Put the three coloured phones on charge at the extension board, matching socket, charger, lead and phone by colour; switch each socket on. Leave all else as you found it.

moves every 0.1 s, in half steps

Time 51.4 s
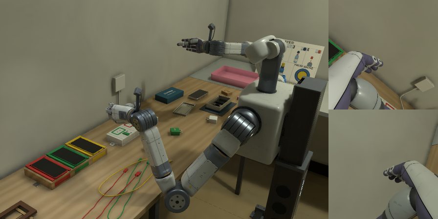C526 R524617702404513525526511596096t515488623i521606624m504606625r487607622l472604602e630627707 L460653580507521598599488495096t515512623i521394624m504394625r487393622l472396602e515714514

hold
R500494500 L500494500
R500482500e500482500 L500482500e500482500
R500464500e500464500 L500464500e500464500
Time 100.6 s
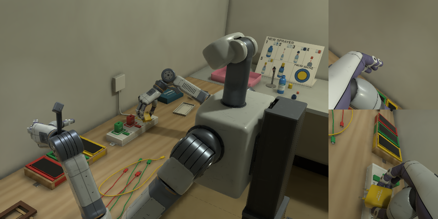C526 R481691634481598503424487436034t515521624i524569625m506570625r490543555l478542551e576676623 L410634503506521598599488496096t515512623i521394624m504394625r487393622l472396602e466696437

R494490555529490526500
R494494555529490526500
R494498555529488526500
R494498555529488526500
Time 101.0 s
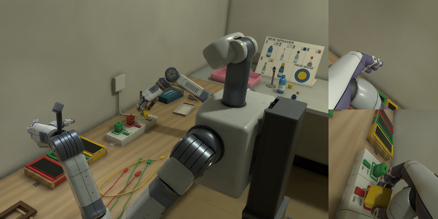C526 R479689645464591520431488429034t515521624i524569625m506570625r490543555l478542551e578676623 L410634503506521598599488496096t515512623i521394624m504394625r487393622l472396602e466696437

R495502554529490526500
R494506552529490526500
R494514552529490526500
R495518549529490526500
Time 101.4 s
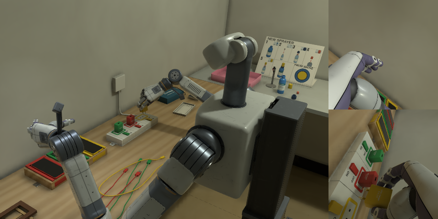C526 R477689656447578534438492422034t515521624i524569625m506570625r490543555l478542551e580678621 L410634503506521598599488496096t515512623i521394624m504394625r487393622l472396602e466696437

R495526544528490524500
R496532538527490522500
R496536528522492519500
R498536517514496512500
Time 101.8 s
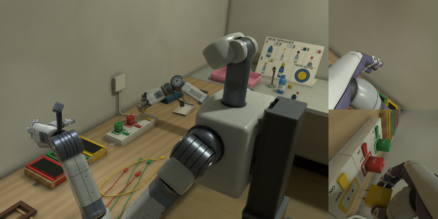C526 R476695664434562542444497417034t515521624i524569625m506570625r490543555l478542551e581682618 L410634503506521598599488496096t515512623i521394624m504394625r487393622l472396602e466696437

R499528508508498507500
hold
hold
hold
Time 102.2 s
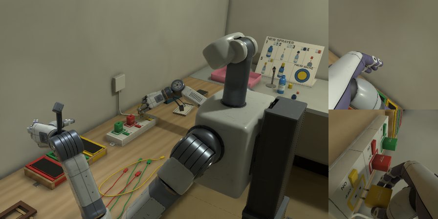C526 R476698666432558544445498416034t515521624i524569625m506570625r490543555l478542551e581684617 L410634503506521598599488496096t515512623i521394624m504394625r487393622l472396602e466696437

Rt502529491
hold
hold
R500502500501500502500
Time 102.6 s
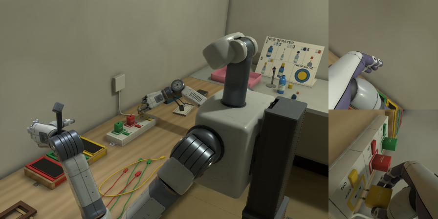C526 R476698666432559544445498416034t515521624i524569625m506570625r490543555l478542551e581684617 L410634503506521598599488496096t515512623i521394624m504394625r487393622l472396602e466696437

R500512500
R500522497
R500528500498500501500
R500528500495500504500
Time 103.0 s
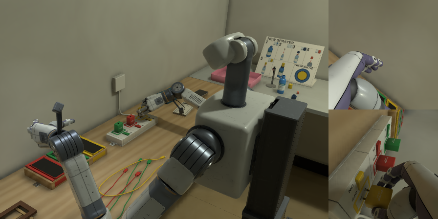C526 R475701665431557544445497416034t514521624i524569625m506570625r490543555l478542551e581685616 L410634503506521598599488496096t515512623i521394624m504394625r487393622l472396602e466696437

R501532502489500506500t504531490i498483495m500486494
R501538502485500506500t506535488i497481494m500484493
R500538503485500506500t507539486i497479494m500482493
R500544500488498504500t508540485i498478493m499481492
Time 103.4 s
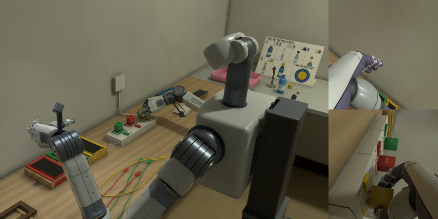C526 R476704666427556540445487417033t510522623i523569625m506571625r490543555l478542551e580687614 L411634502506520598599488496096t515512623i521394624m504394625r487393622l472396602e466696437

R500542500493498500500t509540485i499479493
hold
hold
hold
R498520501499498498500t508530491i498484496m500485495
